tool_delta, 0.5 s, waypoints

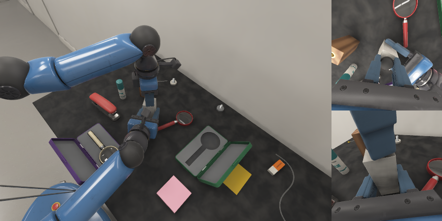R -41 583 409, 19 34 92, 98 0 -21, 44. L -43 504 405, 0 100 0, 15 0 -99, 28. Base. Camera 619, 2 82 58, 100 -3 0

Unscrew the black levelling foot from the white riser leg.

R499500500500500501490 L500499500500500506515 B500500500
